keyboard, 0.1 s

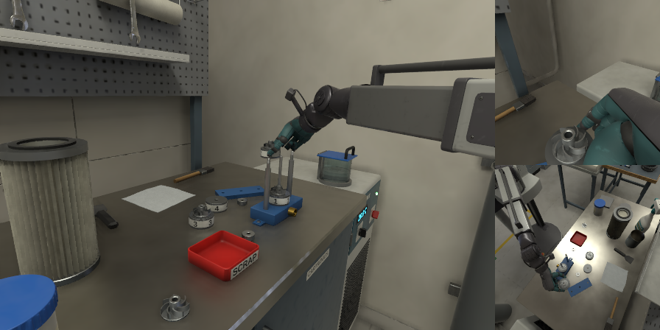R 79 174 821, -63 77 9, 15 1 99, 28, tips 16 11 123, 15 77 123, 7 33 70, -8 28 64, -17 31 56. Base. Camera 319, 1 26 96, 100 -4 0

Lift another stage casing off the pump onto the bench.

> d9 f18 w10 q2 x15
